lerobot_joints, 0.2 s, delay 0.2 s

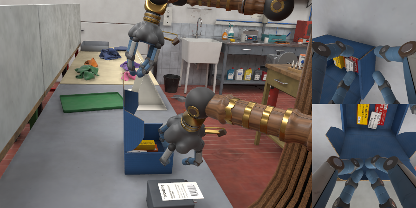R joints 33 94 -91 107 80 -80 27, 703 -45 326, 25 6 -97, 64 74 21, 15, tips 0 -16 179, 16 0 179, 0 19 179, -16 0 179. L joints 70 61 -104 113 82 -62 -6, 579 157 100, 5 -57 -82, -67 58 -45, 64, tips 0 42 179, 42 0 179, 0 -42 179, -41 0 179. Torso joints 409. Base. Camera 782 987 558, -14 -93 -33, -99 13 6
{"right_j1.pos": 33.0, "right_j2.pos": 94.2, "right_j3.pos": -91.3, "right_j4.pos": 107.5, "right_j5.pos": 80.5, "right_j6.pos": -80.3, "right_j7.pos": 27.3, "right_grip.pos": 8, "right_thumb_x.pos": 0.0, "right_thumb_y.pos": -15.6, "right_thumb_z.pos": 179.2, "right_index_x.pos": 16.3, "right_index_y.pos": -0.1, "right_index_z.pos": 179.3, "right_middle_x.pos": 0.3, "right_middle_y.pos": 19.0, "right_middle_z.pos": 179.2, "right_ring_x.pos": -16.4, "right_ring_y.pos": 0.3, "right_ring_z.pos": 179.5, "left_j1.pos": 70.2, "left_j2.pos": 61.2, "left_j3.pos": -104.3, "left_j4.pos": 112.5, "left_j5.pos": 81.9, "left_j6.pos": -62.3, "left_j7.pos": -6.4, "left_grip.pos": 33, "left_thumb_x.pos": 0.0, "left_thumb_y.pos": 41.6, "left_thumb_z.pos": 178.9, "left_index_x.pos": 41.9, "left_index_y.pos": 0.3, "left_index_z.pos": 178.6, "left_middle_x.pos": -0.4, "left_middle_y.pos": -42.0, "left_middle_z.pos": 179.0, "left_ring_x.pos": -41.5, "left_ring_y.pos": -0.2, "left_ring_z.pos": 178.7, "t1.pos": 408.6, "forward.pos": 0.0, "left.pos": 0.0, "turn_left.pos": 0.0}

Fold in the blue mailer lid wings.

{"right_j1.pos": 25.5, "right_j2.pos": 95.9, "right_j3.pos": -90.3, "right_j4.pos": 97.2, "right_j5.pos": 85.8, "right_j6.pos": -85.1, "right_j7.pos": 26.7, "right_grip.pos": 0, "right_thumb_x.pos": 0.0, "right_thumb_y.pos": -7.6, "right_thumb_z.pos": 178.7, "right_index_x.pos": 7.6, "right_index_y.pos": 0.0, "right_index_z.pos": 179.0, "right_middle_x.pos": 0.3, "right_middle_y.pos": 9.5, "right_middle_z.pos": 178.8, "right_ring_x.pos": -7.6, "right_ring_y.pos": 0.4, "right_ring_z.pos": 179.0, "left_j1.pos": 70.2, "left_j2.pos": 60.9, "left_j3.pos": -104.6, "left_j4.pos": 112.2, "left_j5.pos": 81.7, "left_j6.pos": -62.1, "left_j7.pos": -6.8, "left_grip.pos": 33, "left_thumb_x.pos": 0.0, "left_thumb_y.pos": 42.2, "left_thumb_z.pos": 178.9, "left_index_x.pos": 42.2, "left_index_y.pos": 0.3, "left_index_z.pos": 178.7, "left_middle_x.pos": -0.8, "left_middle_y.pos": -42.2, "left_middle_z.pos": 179.1, "left_ring_x.pos": -41.4, "left_ring_y.pos": -0.1, "left_ring_z.pos": 178.7, "t1.pos": 413.0, "forward.pos": 0.1, "left.pos": 0.0, "turn_left.pos": 0.0}
